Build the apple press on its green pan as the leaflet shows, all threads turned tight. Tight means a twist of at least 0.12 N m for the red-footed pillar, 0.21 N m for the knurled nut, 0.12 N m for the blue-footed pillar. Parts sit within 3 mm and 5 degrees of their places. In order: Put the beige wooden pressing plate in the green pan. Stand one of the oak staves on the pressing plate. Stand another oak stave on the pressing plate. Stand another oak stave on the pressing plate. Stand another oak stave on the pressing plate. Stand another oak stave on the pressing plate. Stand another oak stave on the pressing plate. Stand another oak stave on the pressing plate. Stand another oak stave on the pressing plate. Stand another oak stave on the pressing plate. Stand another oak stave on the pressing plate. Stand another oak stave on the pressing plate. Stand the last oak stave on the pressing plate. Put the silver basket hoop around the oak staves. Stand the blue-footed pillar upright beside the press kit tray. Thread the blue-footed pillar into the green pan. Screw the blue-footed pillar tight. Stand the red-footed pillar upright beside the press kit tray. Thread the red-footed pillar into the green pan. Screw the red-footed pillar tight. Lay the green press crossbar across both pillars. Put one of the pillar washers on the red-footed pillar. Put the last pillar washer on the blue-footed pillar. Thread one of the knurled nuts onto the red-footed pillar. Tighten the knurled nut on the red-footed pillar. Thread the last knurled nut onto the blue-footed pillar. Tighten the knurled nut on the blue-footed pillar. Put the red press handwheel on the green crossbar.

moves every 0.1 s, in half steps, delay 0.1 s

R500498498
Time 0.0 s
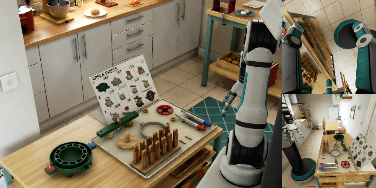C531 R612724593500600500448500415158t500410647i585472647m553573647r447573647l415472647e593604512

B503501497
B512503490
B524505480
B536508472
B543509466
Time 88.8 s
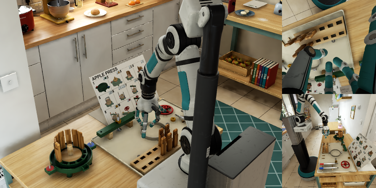C531 R513753606499600500413499550022t500481647i613463629m511515646r489515647l387463629e538616539

R591586514500538498500
R553590509500522498500
R522578504500510498500
R506556501
R500530498
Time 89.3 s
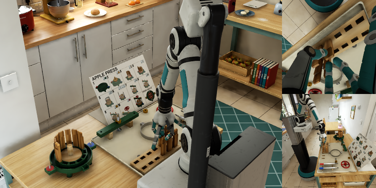C531 R529774609500600499428500570022t500481647i613463629m511515646r489515647l387463629e542625555

R500510496
hold
hold
hold
Rt500504500m499498500r502497500
Rt500505500m498496500r503496500
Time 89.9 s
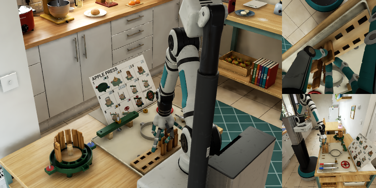C531 R529777609500600500428500570022t500481647i613463629m511515646r489515647l387463629e541627557

Rt500505500r503496500
Rt500505500m497496500r504495500
Rt500505500m497496500r504495500
Rt500505500m497496500r504495499
Rt500502499m499499499r502498498
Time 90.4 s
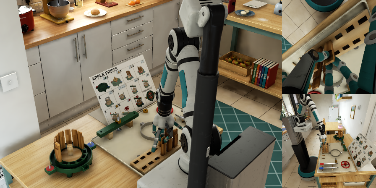C531 R529777609500600500428500570009t500488648i613463629m508510647r493510648l387463629e541627557

R502500498t500506496i498501502m497496497r504494496l501500501
Rt500511492i494502505m494492494r506491493l504501504
Rt500514491i494502505m493490493r507489492l507502507
R502490498t500513492i494502505l507503506
R502476498i494502505r507490493l507503506
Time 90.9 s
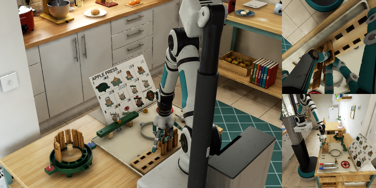C531 R529777609500600500428500570006t500489646i608465633m507509646r494509647l392465634e541627558

R500458498i494502505l506502504
R500440498i494502504l503501502
R482434494500504500500i494502504
R453440488500510500500i493502504l505501503
R419452481500516500500i493502504
